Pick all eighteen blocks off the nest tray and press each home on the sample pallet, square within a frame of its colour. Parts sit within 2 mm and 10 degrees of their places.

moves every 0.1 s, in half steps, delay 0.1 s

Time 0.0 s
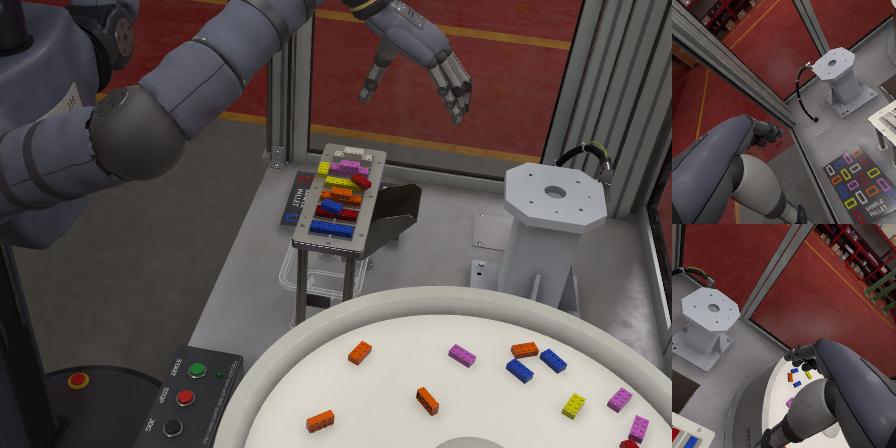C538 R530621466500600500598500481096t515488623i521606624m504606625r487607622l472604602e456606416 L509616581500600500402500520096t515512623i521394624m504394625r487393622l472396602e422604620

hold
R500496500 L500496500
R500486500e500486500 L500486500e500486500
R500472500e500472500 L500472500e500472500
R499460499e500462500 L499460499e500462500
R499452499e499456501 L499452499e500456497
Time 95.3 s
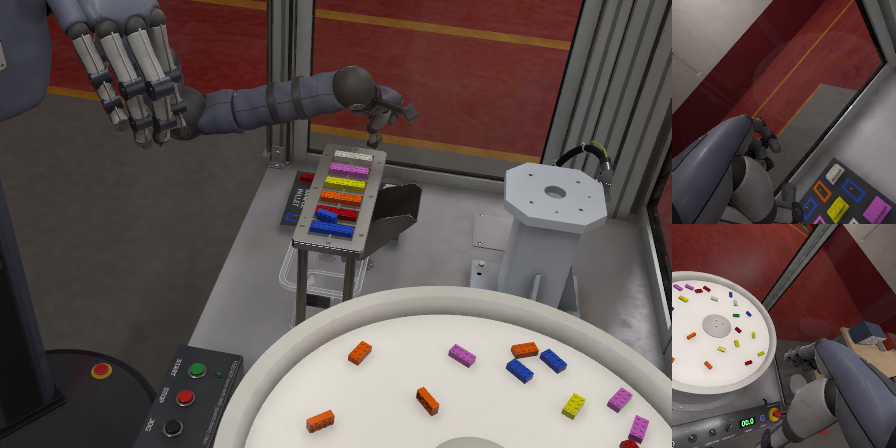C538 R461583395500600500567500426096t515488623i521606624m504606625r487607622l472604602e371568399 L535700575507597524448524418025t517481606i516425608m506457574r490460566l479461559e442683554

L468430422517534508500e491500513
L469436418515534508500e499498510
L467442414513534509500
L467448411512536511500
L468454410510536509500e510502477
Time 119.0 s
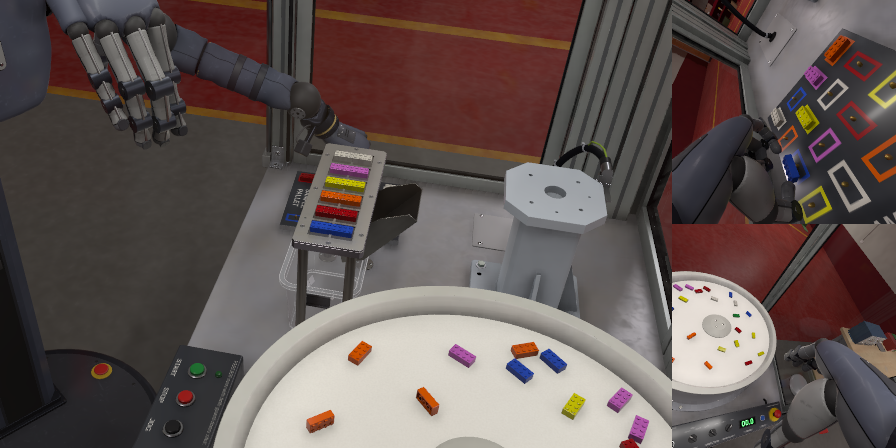C538 R461583395500600500567500426096t515488623i521606624m504606625r487607622l472604602e371568399 L522741593504597525401500515022t516479606i517427607m506457573r490459561l478461558e423665594

Lt501496500i501504500m500500501r500501504
L503500500t501495500i501505500
L503502500500500497500i500505500
Lt500497500i500505500
Li500505500
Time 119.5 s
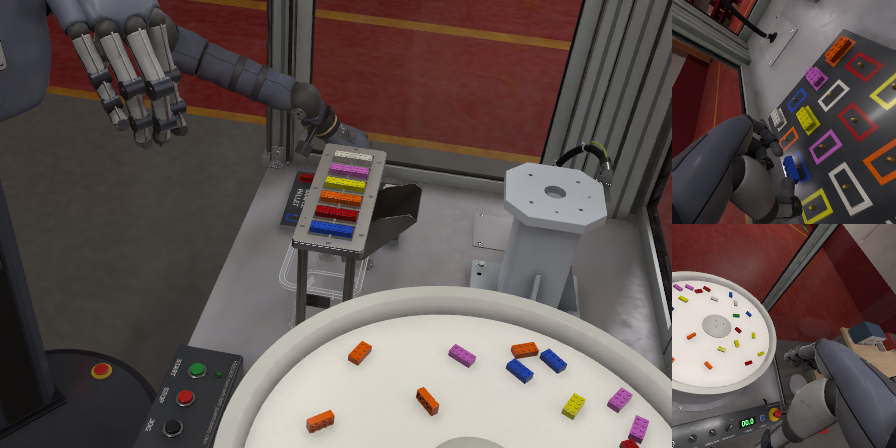C538 R461583395500600500567500426096t515488623i521606624m504606625r487607622l472604602e371568399 L523741593505597525401501515015t517475606i517432607m506457574r490460566l479461559e423665593

L500500500t500498500i500505500
Lt500497500i500505500
Lt501497500i501505500
Lt501496500i501505500
Lt500496500i500505500
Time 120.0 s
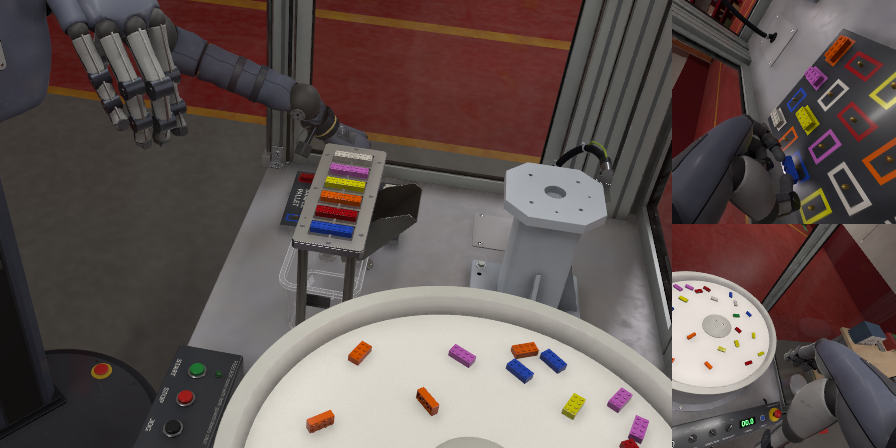C538 R461583395500600500567500426096t515488623i521606624m504606625r487607622l472604602e371568399 L523741593505597525401501515007t518471606i518440608m506457574r490460566l479461559e423665593

Lt500496500i500503500
L500502500t500496500
L500506500t500496500
L500508500t500497500
L497510500t500501500
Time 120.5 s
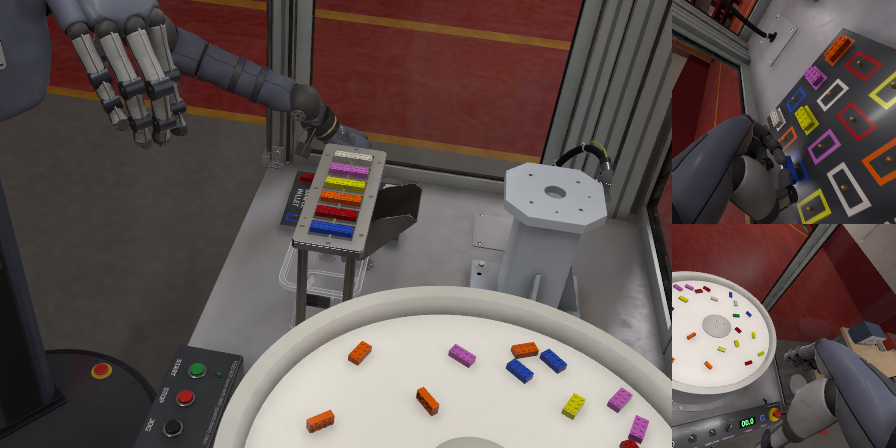C538 R461583395500600500567500426096t515488623i521606624m504606625r487607622l472604602e371568399 L523742593505597525401501515000t518464606i519444607m506457574r490460566l479461559e423665593

L497514500t501494496i502508496m500500499r500499499l500500499
L499516501t502486491i503515491m500500497r500500497l500500497
L499516501t503482489i504517489
L497514503t502487493i502511494m500500497r500500497l501500497
L497516503t502489495i502508496m500500497r500500497
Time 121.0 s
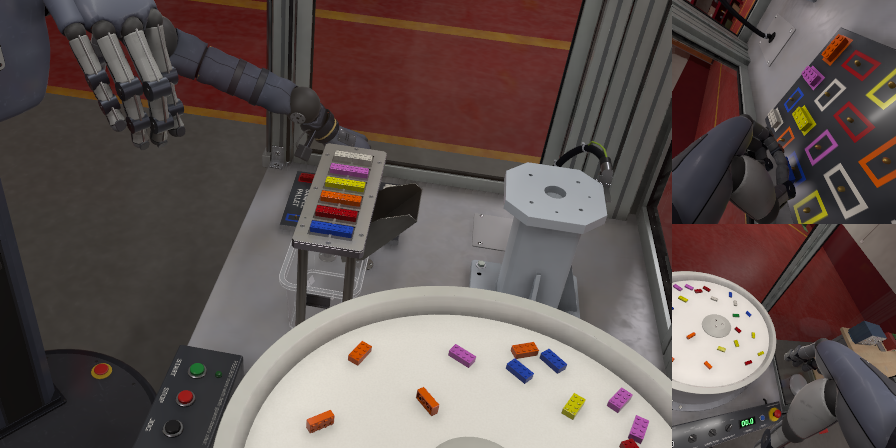C538 R460583395500600500567500426096t515488623i521606624m504606625r487607622l472604602e371568399 L523743592505597525401502515000t518460603i520449604m506457571r490460563l479460557e423666592

Lt501492497i501506498m500500497l501499498
Lt501494498i501503499m500500497r500500497l500500498
L499518504500500503500t501497500i500501500m500500497l500500498
Lt501499501i500500501m500500497r500499497l500500498
Lt500500501i499499501m500500497l500499498
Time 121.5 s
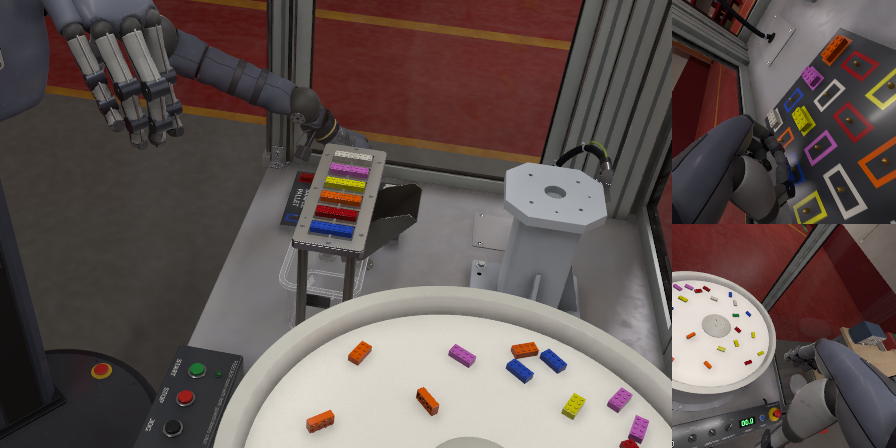C538 R460583395500600500567500426096t515488623i521606624m504606625r487607622l472604602e371568399 L523743592505597525401501515000t517460603i520449604m507457566r490460559l479460553e424666592

L497516506i499499502
L497510506t500502502i499497502m500500501r500500502l500500501
L497504506t501505503i499492503m500500505r500500504l501501504
L497496506t500508503i498490503m500500509r500500508l501502505
L496492504t500508503i498490503l500501505
L497490503t500507502i499493502m500500505l500500504
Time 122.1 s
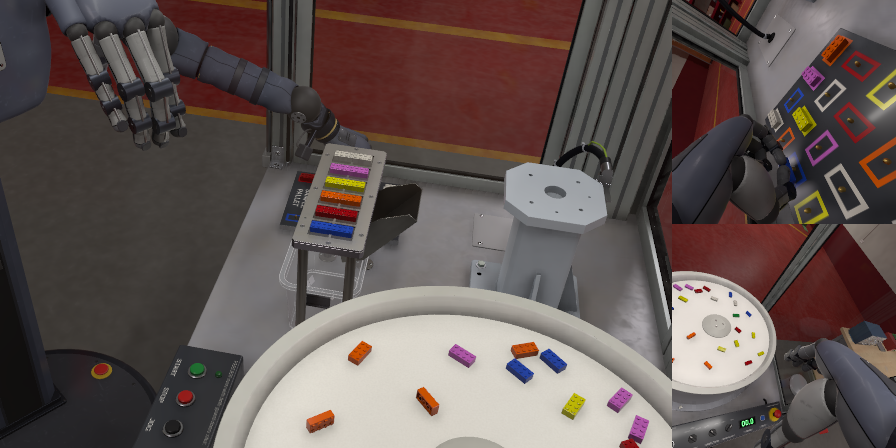C538 R461583395500600500567500426096t515488623i521606624m504606625r487607622l472604602e371568399 L523742592505597525401501515000t518463605i519443606m507457570r491460562l479461556e423666593

L499492501i499496501l500500502
L500494500t500501500i500499500
Lt500499500i500501500
hold
hold
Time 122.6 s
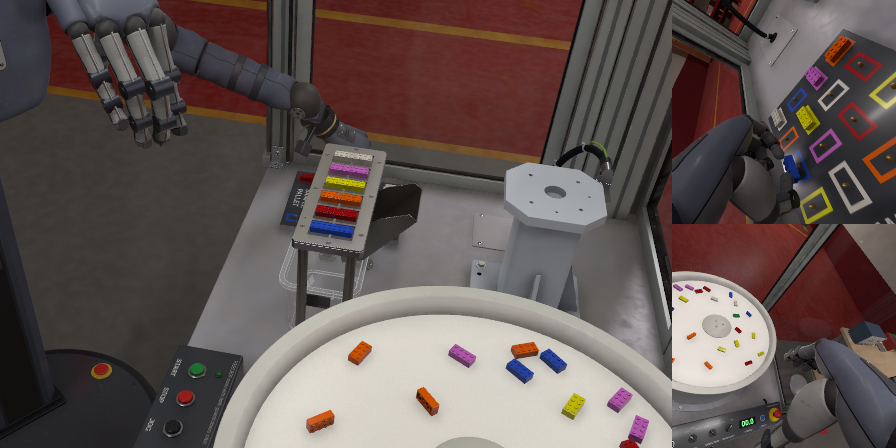C538 R461583395500600500567500426096t515488623i521606624m504606625r487607622l472604602e371568399 L522741593504597525401500515007t518469606i518437608m507457574r491460566l479461559e423665594

L507500498t500496500i501504500
L513502498i501505500
L510504498i501505500
L503508500t500498500i500504500
L500510500t500498500
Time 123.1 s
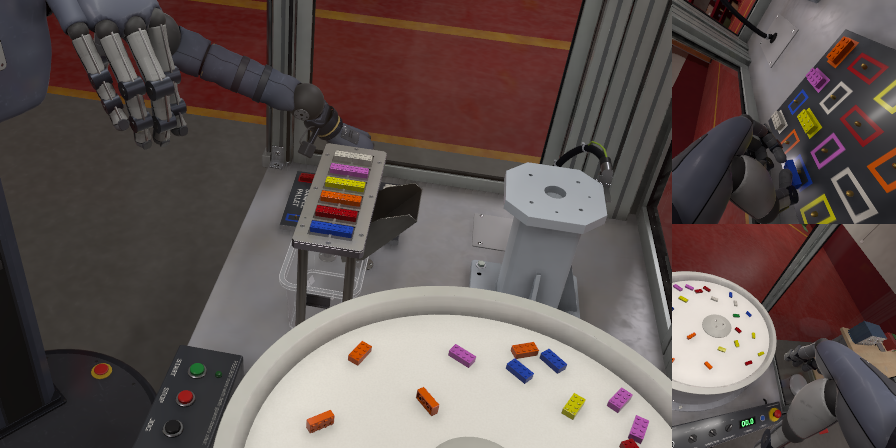C538 R461583395500600500567500426096t515488623i521606624m504606625r487607622l472604602e371568399 L524742593504597525401500515001t518465607i519442608m507457574r491460566l479461559e425665593

L499510499t500498500
L497512500t500502500
L497516503t501494496i502509495m500500498r500500499l500500499
L497518503t502486491i504516489m500500497r500500497l500500497
L497518503t503483490i504517489m500500497l501500497
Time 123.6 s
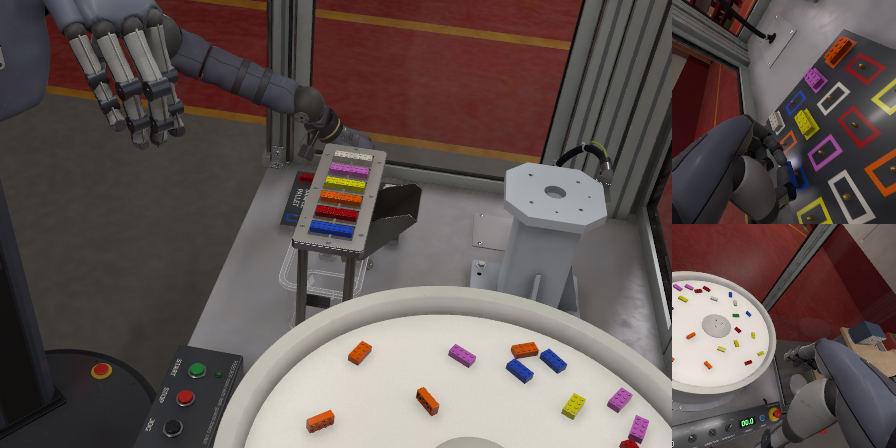C538 R460583395500600500567500426096t515488623i521606624m504606625r487607622l472604602e371568399 L524743592505597525401501515000t518460603i520449605m507457573r491460565l479461559e425666592

Lt502488495i502511494m500500497r499500497
L496516504t502490496i502509495m500500497r499500497l501499498
L497520506t501492498i501506497m500500497l500500498
Lt501495499i501504498m500500497r500500497l500500498
Lt500498501i500502500m500500497l500500498
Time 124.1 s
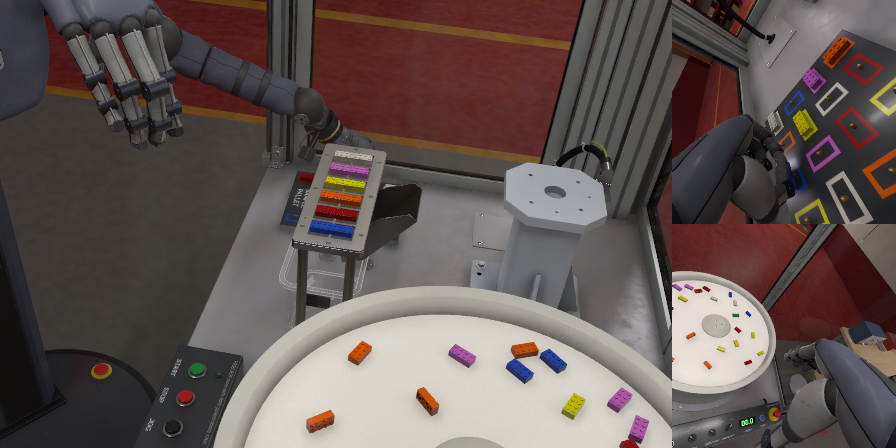C538 R460583395500600500567500426096t515488623i521606624m504606625r487607622l472604602e371568399 L525743592505597525401501515000t518459603i520449605m507457568r490460560l479461555e426666592

L496522507t501500501i500500501m500500497r500499497l500499498
Lt501501502m500500497l500499498
L496520507t501501502i500499501m500499498l500499499
Lt501500502i500500501r500499499l500499499
Lt501499502m500499499l500499499
Li500501500
L496514507t501501502i500499501m500500502r500500501l501500501
L496508507t501506503i499494502m499500506r500501504l501501503
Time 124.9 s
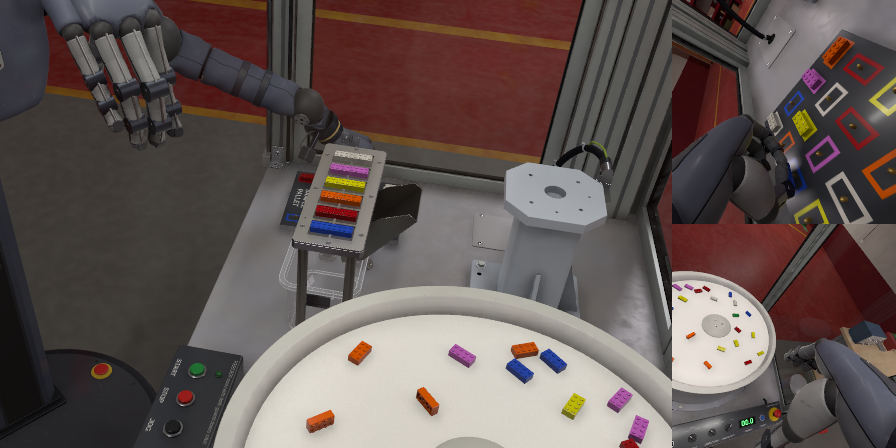C538 R460583395500600500567500426096t515488623i521606624m504606625r487607622l472604602e371568399 L525743592505597525401501515000t517459602i520448605m507455564r490458557l478459551e426666592

L496500507t500509505i498490503m499499508r500501508l500501505
L495494506t500510505i498490502m500500506l500501504
L496492504t499509504i498492502
L497494503t499507503i499497501m500500502r500500502l500500502
Li500501500m500500502
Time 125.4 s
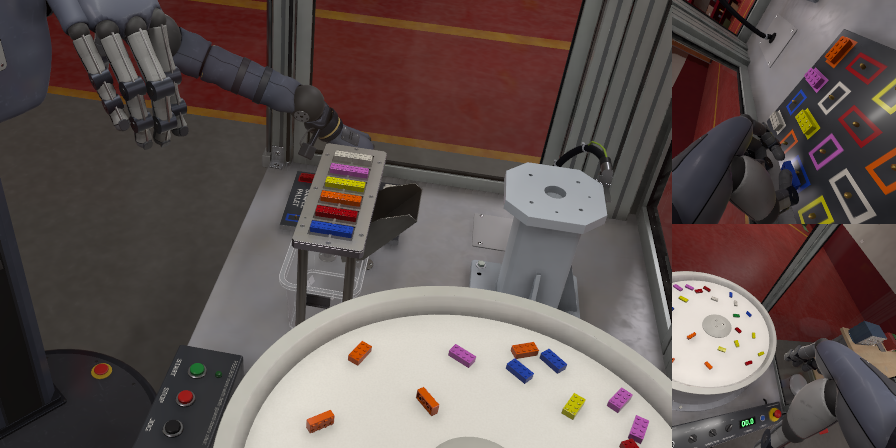C538 R461583395500600500567500426096t515488623i521606624m504606625r487607622l472604602e371568399 L524742592504597525401500515006t518468606i518437608m507456572r490459565l478460556e425665593

Lt500501500l500500502
Lt500498499m500501501
Lt500497499
Ll501501501
L500498500t500495499i500505500
